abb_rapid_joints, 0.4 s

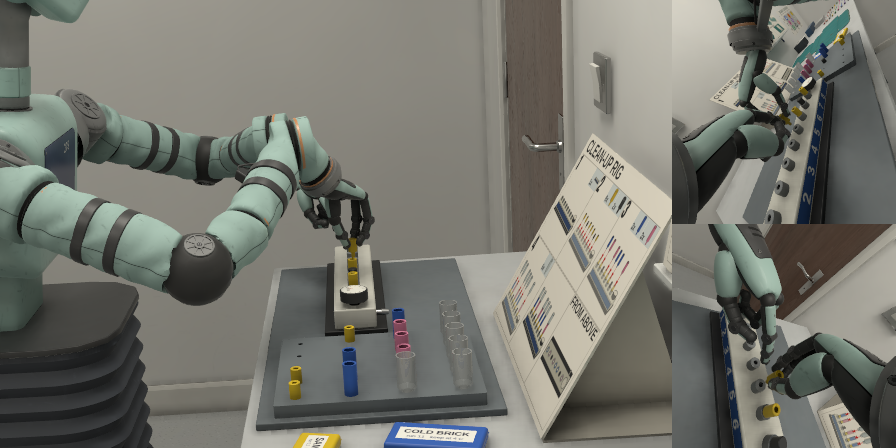R joints 68 30 -43 99 76 -92 55, 540 9 105, 5 5 -100, 77 64 7, 6, tips 13 30 105, 20 49 106, 5 48 105. L joints 52 52 -38 118 77 -67 35, 498 79 95, 17 -20 -97, -62 74 -26, 0, tips 28 -65 80, 24 -92 102, 5 -34 53. Torso joints 238. Base. Camera 549 -1659 576, -2 97 -26, 100 0 -7
T_ROB_R: MoveAbsJ [67.9,30.2,-42.7,99.0,76.5,-92.1,54.8], vmax, fine, tool0;
T_ROB_R: g_MoveTo 6.3;
T_ROB_R: Set_thumb [13.2,29.7,104.6];
T_ROB_R: Set_index [20.2,48.8,105.7];
T_ROB_R: Set_middle [5.3,48.4,105.0];
T_ROB_L: MoveAbsJ [52.3,51.8,-38.3,117.6,77.4,-66.9,34.6], vmax, fine, tool0;
T_ROB_L: g_MoveTo 0.0;
T_ROB_L: Set_thumb [27.7,-65.4,79.6];
T_ROB_L: Set_index [24.1,-92.1,102.4];
T_ROB_L: Set_middle [4.5,-33.6,53.5];
Set_torso [238.3];
Set_base [0.0,0.0,0.0];

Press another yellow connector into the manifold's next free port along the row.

T_ROB_R: MoveAbsJ [66.7,30.2,-43.1,99.3,75.2,-91.1,54.4], vmax, fine, tool0;
T_ROB_R: g_MoveTo 0.0;
T_ROB_R: Set_thumb [14.7,40.7,101.1];
T_ROB_R: Set_index [19.0,42.6,103.5];
T_ROB_R: Set_middle [4.8,44.1,102.9];
T_ROB_L: Set_thumb [27.8,-66.4,79.3];
T_ROB_L: Set_index [24.0,-92.3,102.3];
T_ROB_L: Set_middle [4.5,-34.1,53.2];
